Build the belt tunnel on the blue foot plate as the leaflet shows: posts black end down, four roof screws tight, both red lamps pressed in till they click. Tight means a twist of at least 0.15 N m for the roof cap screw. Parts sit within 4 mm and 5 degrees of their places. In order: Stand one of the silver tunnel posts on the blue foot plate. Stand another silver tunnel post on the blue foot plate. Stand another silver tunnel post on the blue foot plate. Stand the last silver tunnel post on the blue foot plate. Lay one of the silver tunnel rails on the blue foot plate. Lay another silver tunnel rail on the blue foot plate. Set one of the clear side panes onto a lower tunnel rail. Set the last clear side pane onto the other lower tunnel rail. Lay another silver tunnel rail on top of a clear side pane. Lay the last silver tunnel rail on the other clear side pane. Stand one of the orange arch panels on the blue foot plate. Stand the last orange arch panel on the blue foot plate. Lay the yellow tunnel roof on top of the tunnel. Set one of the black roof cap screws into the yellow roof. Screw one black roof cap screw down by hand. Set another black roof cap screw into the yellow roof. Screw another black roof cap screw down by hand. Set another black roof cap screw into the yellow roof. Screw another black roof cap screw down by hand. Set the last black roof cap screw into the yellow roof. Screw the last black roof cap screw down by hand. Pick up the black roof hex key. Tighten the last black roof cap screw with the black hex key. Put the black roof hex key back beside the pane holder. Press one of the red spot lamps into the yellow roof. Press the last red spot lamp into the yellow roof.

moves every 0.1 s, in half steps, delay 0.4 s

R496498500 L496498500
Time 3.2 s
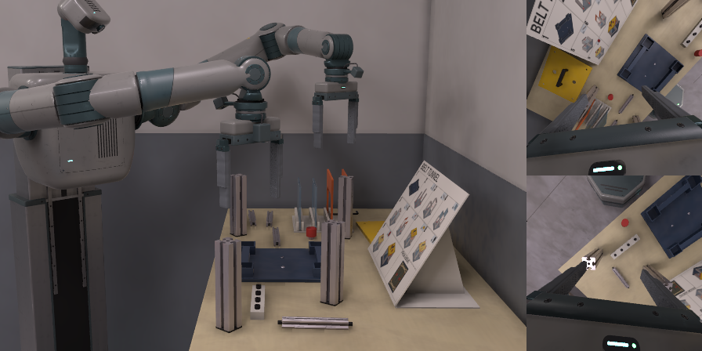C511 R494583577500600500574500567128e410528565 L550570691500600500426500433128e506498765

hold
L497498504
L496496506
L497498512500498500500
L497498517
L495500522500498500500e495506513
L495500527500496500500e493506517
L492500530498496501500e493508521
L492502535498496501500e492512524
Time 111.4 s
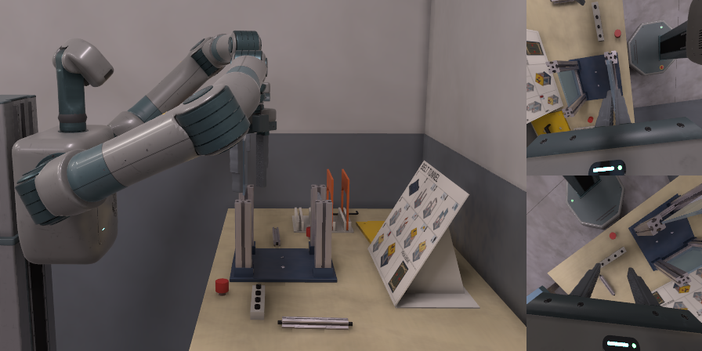C511 R493581598500600500568500573064e479532516 L488569659500600497400500501005e457510739

L498508505
L497508504
L497508499502500499500
L496510497
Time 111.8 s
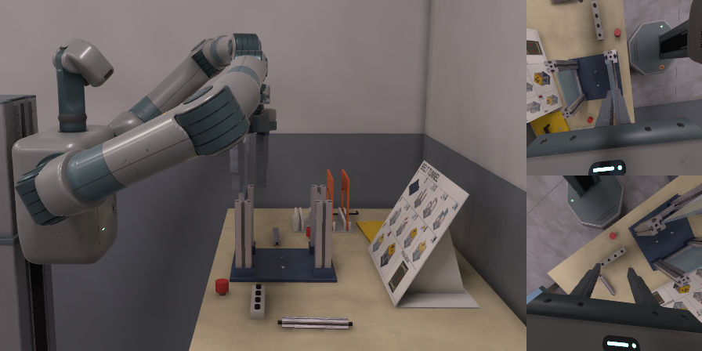C511 R493581598500600500568500573064e479532516 L488571659500600497400500501005e457511740

L497508495
L498506496503500501500
hold
hold
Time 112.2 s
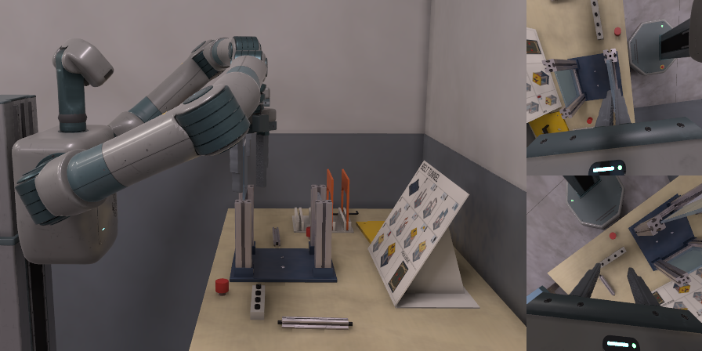C511 R493581598500600500568500573064e479532516 L488573660500600498400500501005e458512740

hold
L497508499
L496522497502500499500e505502496
L496544497
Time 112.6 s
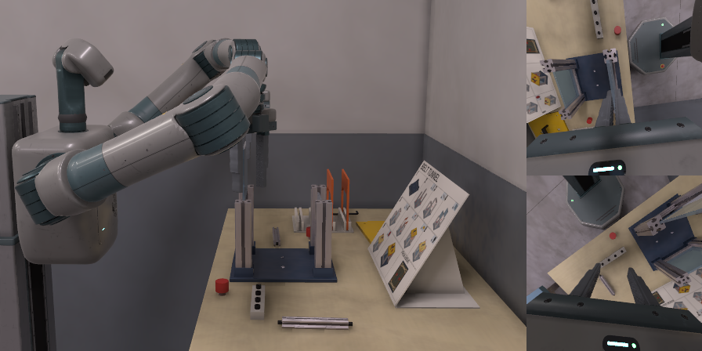C511 R493581598500600500568500573064e479532516 L488574659499600499400499501005e459512739

L496562497
L497584499
L497598499e530538503
L497608499e534542501
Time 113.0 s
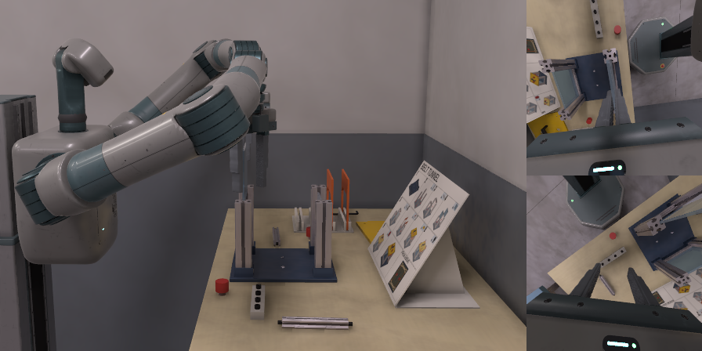C511 R493581598500600500568500573064e479532516 L488576659500600499400500501005e459512739

L497608499e533544500
L497594499
L497574499
L497552499
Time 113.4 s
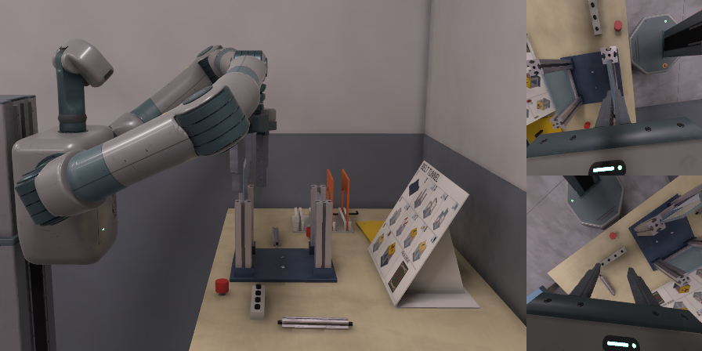C511 R493581598500600500568500573064e479532516 L488591659500600500400500501005e463518740

L496534500
L497518499
hold
hold
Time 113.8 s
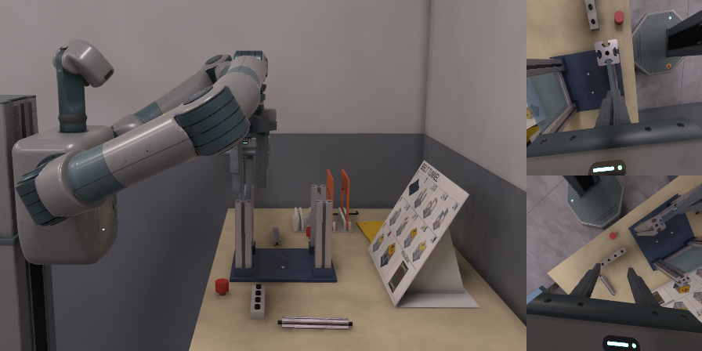C511 R493581598500600500568500573064e479532516 L488606659500600500400500501005e468524740

hold
L498500501502500499525
hold
hold
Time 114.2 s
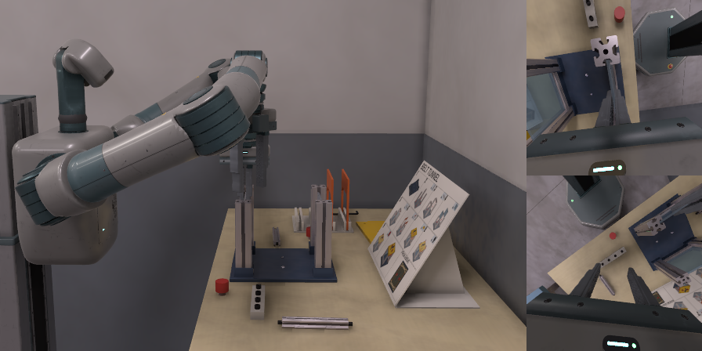C511 R493581598500600500568500573064e479532516 L488610659500600500400500501005e469525740

L497498499
L497496499
L497484499
L497468499500500500512
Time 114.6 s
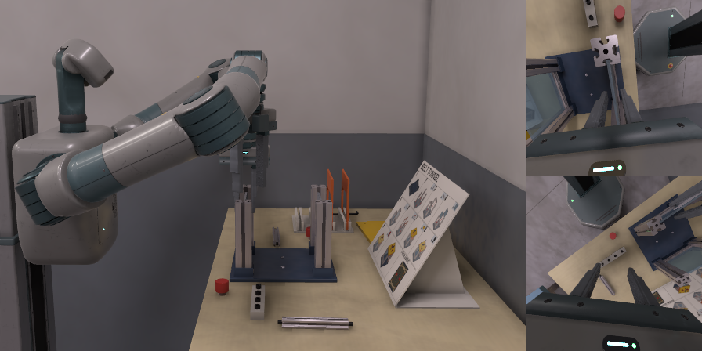C511 R493581598500600500568500573064e479532516 L488610659500600500400500501030e469525740

L497442499e483476502
L499420503e477468502
L505416520e468472516
L514426542e465488533
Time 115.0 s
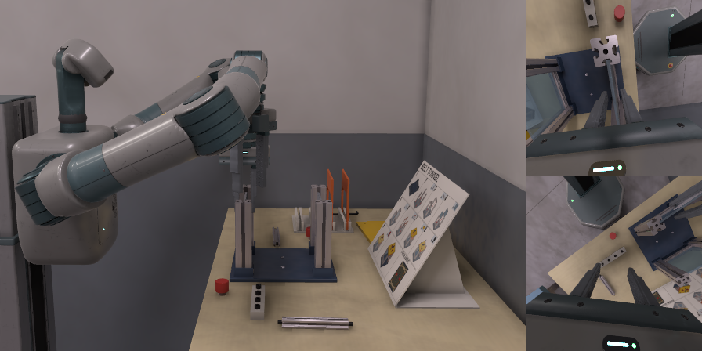C511 R493581598500600500568500573064e479532516 L488609659500600500400500501030e469525739

L530448581e458512560
L544468614500498500500e453532578
L552486639e448548590
L555494651e446554586
